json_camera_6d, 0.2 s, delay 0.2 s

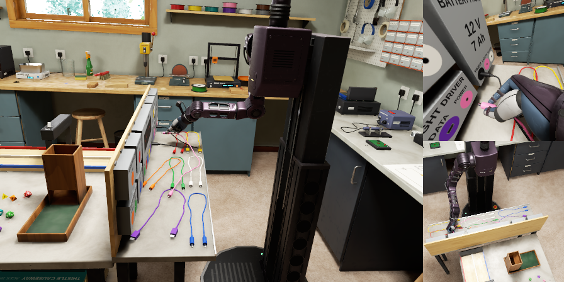R -215 -44 1500, -74 67 -2, -13 -10 99, 2, tips 13 27 105, 13 47 106, 6 37 54, -8 34 49, -18 34 44. Base. Camera 611, 6 -93 -38
{"arm": {"position": [-0.215, -0.044, 1.500], "rotation": [-0.661, -0.733, -0.160, -0.125, -0.103, 0.987], "gripper": 0.002, "thumb": [0.013, 0.027, 0.105], "index": [0.013, 0.047, 0.106], "middle": [0.006, 0.037, 0.054], "ring": [-0.008, 0.034, 0.049], "little": [-0.018, 0.034, 0.044]}, "base": [0.000, 0.000, 0.000]}

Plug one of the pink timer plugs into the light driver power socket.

{"arm": {"position": [-0.229, -0.046, 1.501], "rotation": [-0.659, -0.730, -0.178, -0.215, -0.044, 0.976], "gripper": 0.000, "thumb": [0.013, 0.041, 0.101], "index": [0.016, 0.032, 0.101], "middle": [0.006, 0.038, 0.053], "ring": [-0.009, 0.035, 0.047], "little": [-0.018, 0.034, 0.043]}, "base": [0.000, 0.000, 0.000]}
